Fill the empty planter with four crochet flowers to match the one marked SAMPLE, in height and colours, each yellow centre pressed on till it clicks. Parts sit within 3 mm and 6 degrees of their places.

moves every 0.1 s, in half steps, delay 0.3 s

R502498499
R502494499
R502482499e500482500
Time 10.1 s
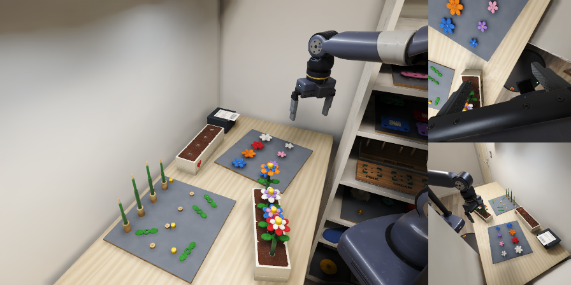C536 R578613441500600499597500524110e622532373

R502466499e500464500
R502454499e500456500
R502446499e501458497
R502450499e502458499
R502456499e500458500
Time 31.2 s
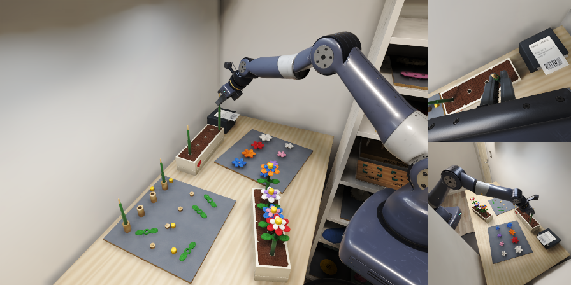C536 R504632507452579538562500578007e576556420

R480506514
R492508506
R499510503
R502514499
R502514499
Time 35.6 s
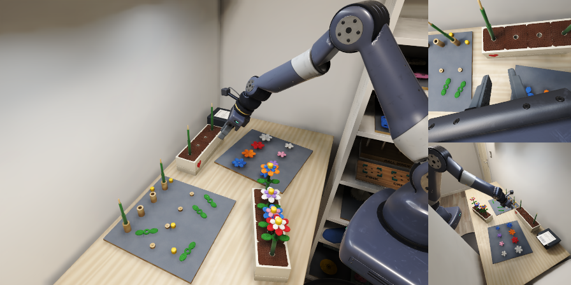C536 R501642453450586512519498598032e574536400

R403528450497476495500
R402530455498476496500
R407534462498480496500
R432530471498484496500
R457526481499488498500
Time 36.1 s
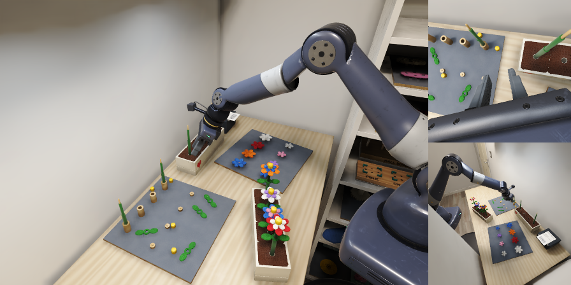C536 R475649438454589500498499600032e558551397

R480516492500494500500
R494510496
R500502500501498502500
hold
R503498501500500500500
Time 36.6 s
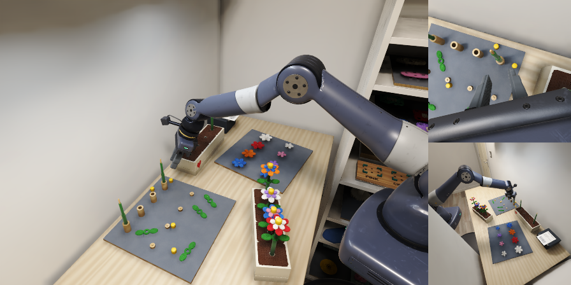C536 R461656432457590494486500599032e550563397

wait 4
R503498501
hold
hold
R504498500
hold
hold
R476514496
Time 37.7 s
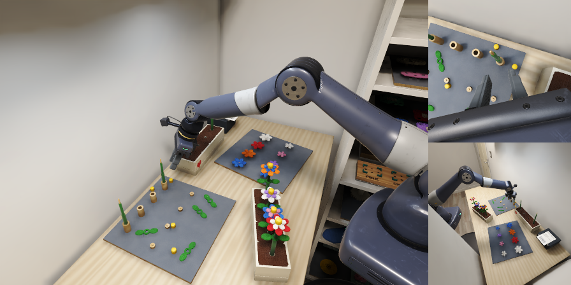C536 R461656433457590494486500599032e550564397

R450528494
R449528492
R464514496
R480502496
R490498498
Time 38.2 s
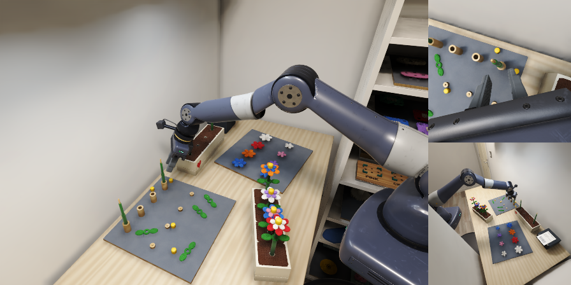C536 R454661432457590494486500599032e546574397

R497498499
hold
hold
R503496501501500502468
hold
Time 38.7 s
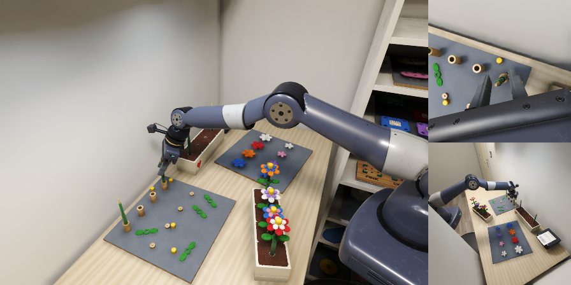C536 R450662431457590494486500599032e544579396

hold
hold
hold
hold
hold
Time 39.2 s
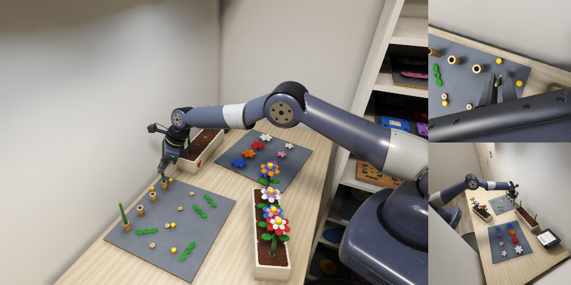C536 R450662431456590494486500599008e544578396

hold
R503484501
R503464501
R504430500
R507404501500502500500
R529404512500506500500
R555424529499512498500
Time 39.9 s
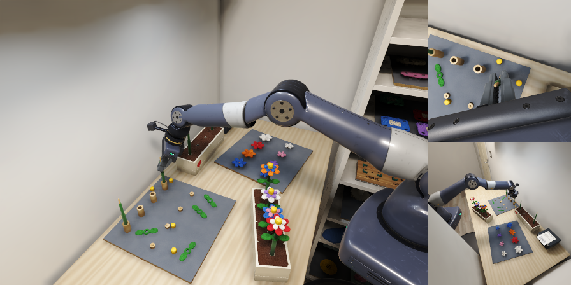C536 R450657431456590494486500599007e545574396

R577450546498520501500
R590472555500524500500
R597486563500526500500
R594492567499526498500
R588498572499526498500
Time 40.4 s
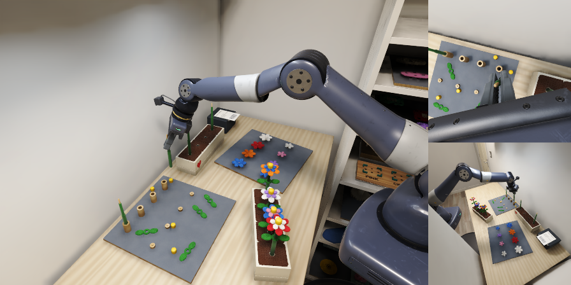C536 R462638439456590499497500600007e556553397

R582502580500526500500
R570508590500528500500
R548514597500528500500
R506522597502526499500
R471524589502526499500
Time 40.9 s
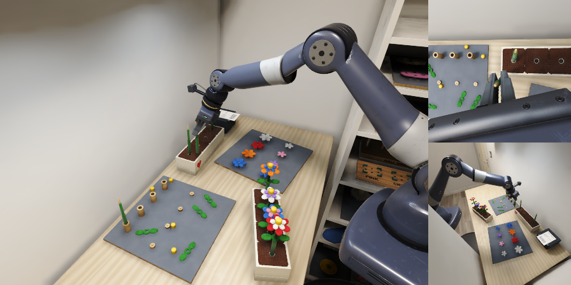C536 R485637459457590509522501598007e567546404

R461518560500520500500
R469508531501512502500
R479500513503506501500
R487500504
R494500501501502502500
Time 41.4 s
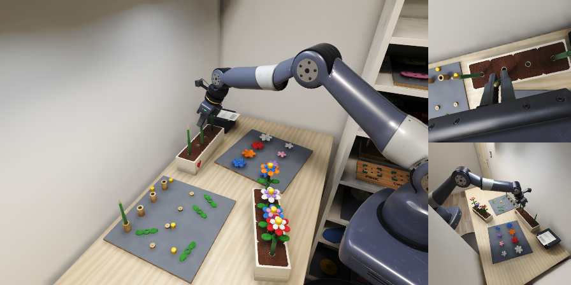C536 R483642480461590518542501591007e562563413

hold
hold
hold
hold
hold
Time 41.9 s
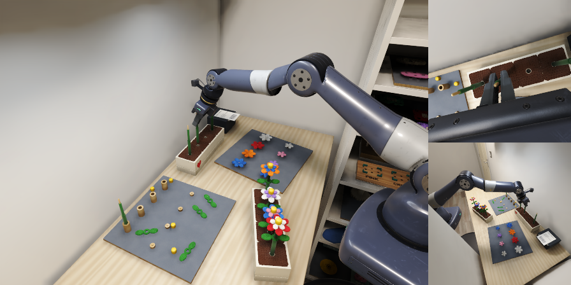C536 R480643481460590520545500590007e561566413

hold
R500498500
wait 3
R504508498
R504516498
R504520498
R504516498
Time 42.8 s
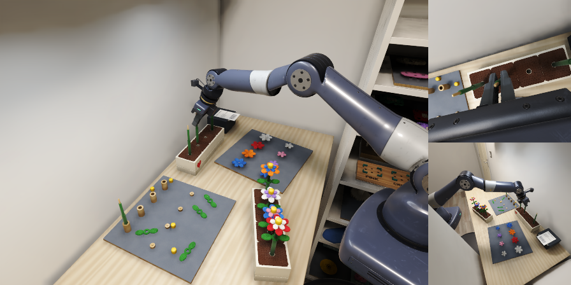C536 R480643481460590520545500590007e561566413

R504514498
R502512499
hold
hold
hold
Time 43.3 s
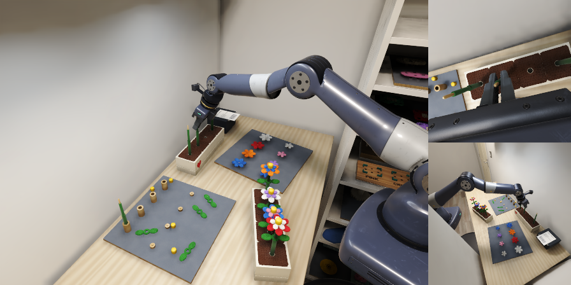C536 R480648481460590520545500590007e561568413

R502498499
R502502499
R502516499
R502530499
R502536499
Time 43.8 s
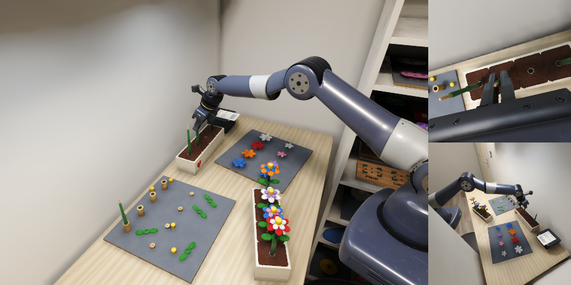C536 R480649481460590520545500590007e561568413

R502532499
R502520499
R504512498
hold
R502500499500500500517
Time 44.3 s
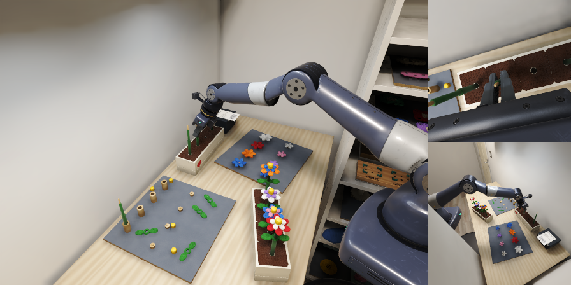C536 R480657481460590520545500590007e559573414

hold
hold
hold
R505496497
R520488490500498500500
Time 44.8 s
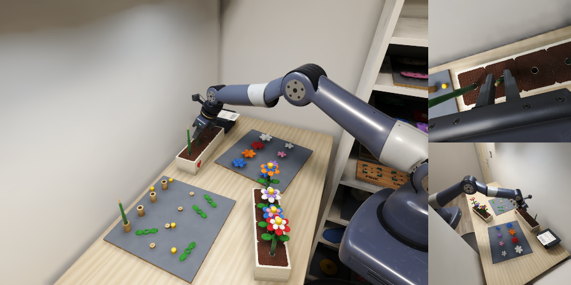C536 R480658481461590520545500590024e559573414

R538478477500496500500
R558474451499492503500
R569474427499486503508
R556474407501484502500
R532478394502484504500
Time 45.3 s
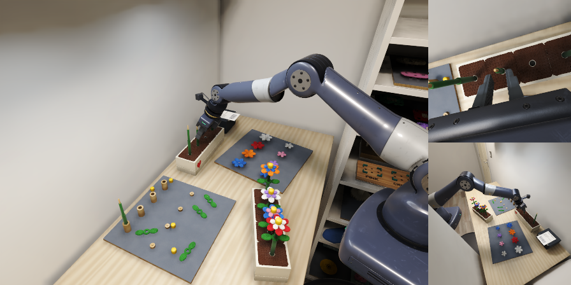C536 R487655476459589518542500591024e563561412

R501484390500484504500
R478486390499484503500
R461488392499482503500
R450490395499482503500
R442494402499484503500
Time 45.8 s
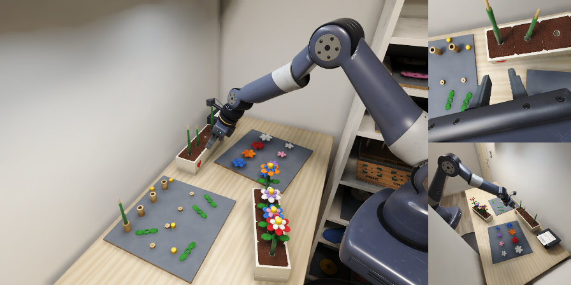C536 R492650448454588513528501596032e568542400

R436496403500484504500
R432498409500484504500
R427500412500484504500
R424500415500484504500
R423502418500484504500
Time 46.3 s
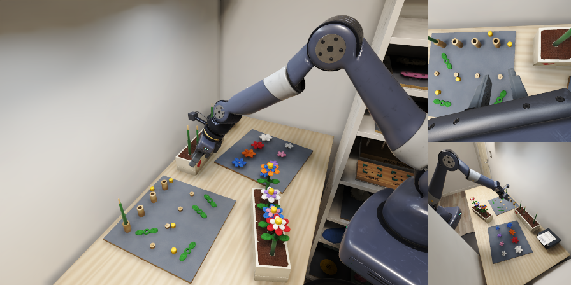C536 R476648422450586506513501599032e560541388

R422504420500484504500
R420508421500482504500
R419512422500484504500
R419514427501484506500
R433518442500486504500
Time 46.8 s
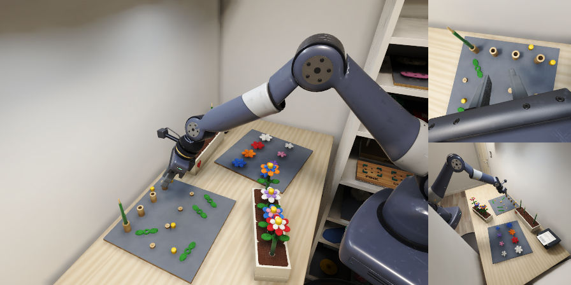C536 R454650400447585498497501600032e549549378

R451518460500490504500
R473516478499494503500
R491510491
hold
hold
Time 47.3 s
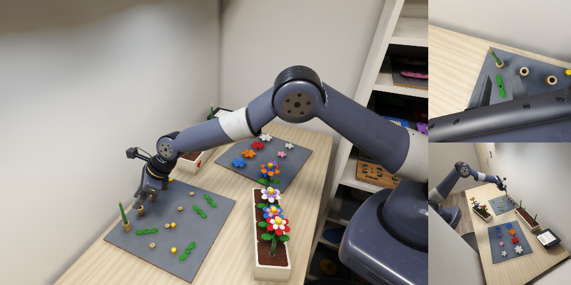C536 R438655386445583492487500599032e541562373

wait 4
R504498500
hold
hold
hold
R474514497
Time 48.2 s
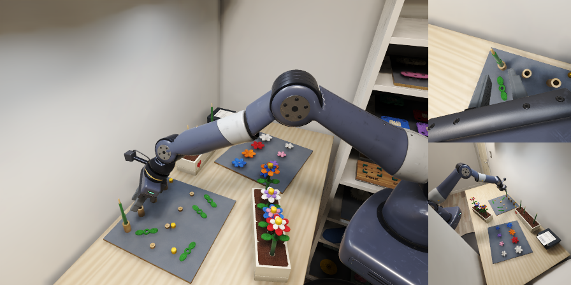C536 R438656386445583492486500599032e540563373

R449528496501500502500
R450530494
R464514496
R480502496
R490498498
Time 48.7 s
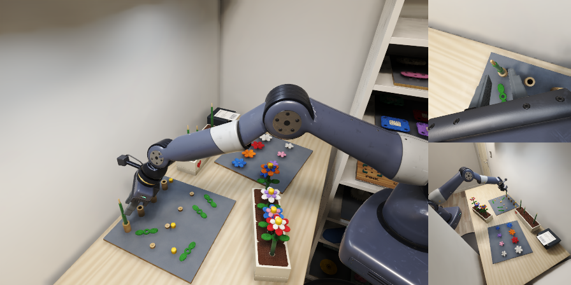C536 R430661385445583492486500599032e536575372

hold
hold
R503498501500500500468
hold
hold
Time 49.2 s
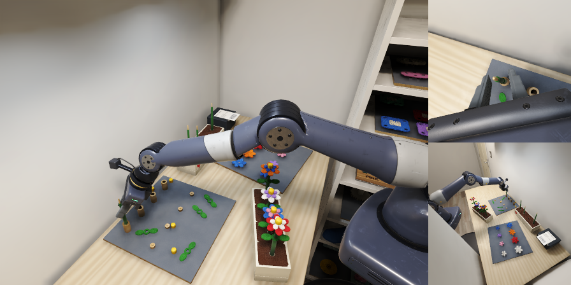C536 R426662385445583492486500599032e535580372

hold
R504496498
hold
hold
hold
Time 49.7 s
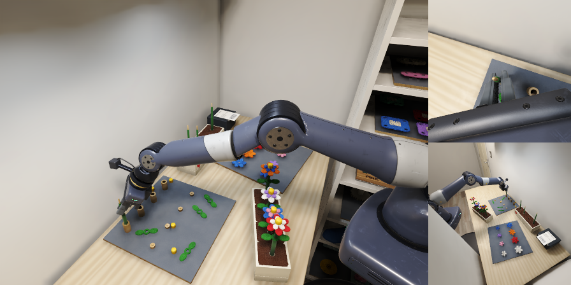C536 R426662385445583492486500599007e535580372

R503472501
R503442501
R503412501
R508400507
R531418536500506500500
R556448568500514500500
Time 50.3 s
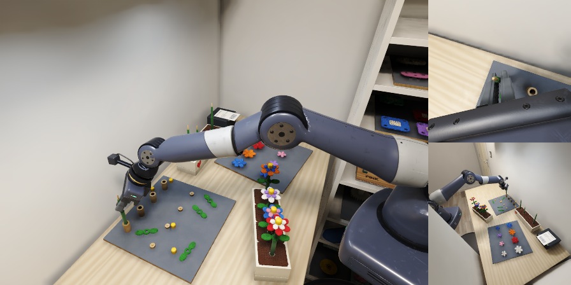C536 R426654385445583492486500599007e537573372

R570470586500518500500
R572482589500520500500
R573490591500520500500
R572492594500520500500
R572494594499520498500
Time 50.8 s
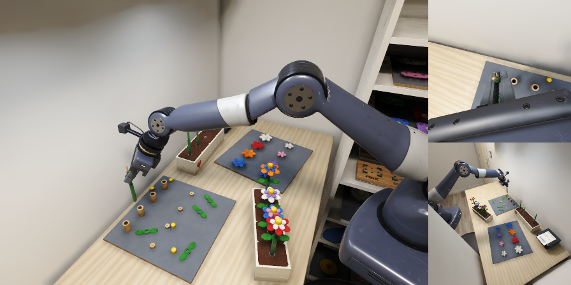C536 R438638399444583498496500600007e546554378

R569498593499520498500
R570498595500522500500
R567498594500522500500
R568500596502520499500
R567500598502520499500
